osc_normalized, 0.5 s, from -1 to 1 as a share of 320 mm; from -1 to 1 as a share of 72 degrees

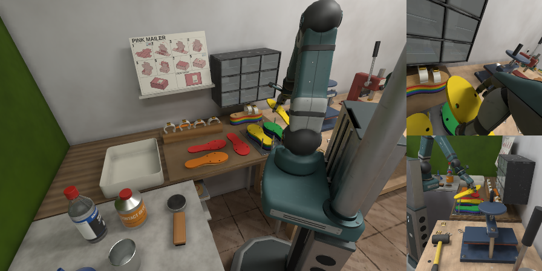R 161 -477 1099, 33 -10 -94, -28 -96 0, 48, tips 16 4 124, 15 90 125, 6 45 63. Base. Camera 128 601 1581, 36 -76 -54, -92 -39 -6

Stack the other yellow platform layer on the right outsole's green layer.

[0.003, 0.001, 0.000, 0.000, 0.000, 0.000, 0.31, 0.000, 0.000, 0.000, 0.000, 0.000, 0.000, 0.000, 0.000, 0.000, 0.220, -0.016, -0.116]
